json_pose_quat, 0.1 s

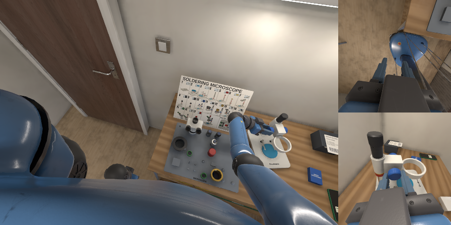R 601 -398 160, 17 -92 -36, -92 -27 26, 34. L 138 223 148, 5 0 -100, 0 -100 0, 42. Base. Camera 95 20 941, 49 15 -86, 30 -95 0
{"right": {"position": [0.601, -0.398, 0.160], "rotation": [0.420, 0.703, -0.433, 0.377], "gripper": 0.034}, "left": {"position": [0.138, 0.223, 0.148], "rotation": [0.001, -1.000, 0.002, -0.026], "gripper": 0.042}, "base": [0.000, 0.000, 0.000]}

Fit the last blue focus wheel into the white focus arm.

{"right": {"position": [0.602, -0.403, 0.160], "gripper": 0.026}, "left": {"position": [0.137, 0.223, 0.148], "rotation": [0.001, -1.000, 0.003, -0.027]}}
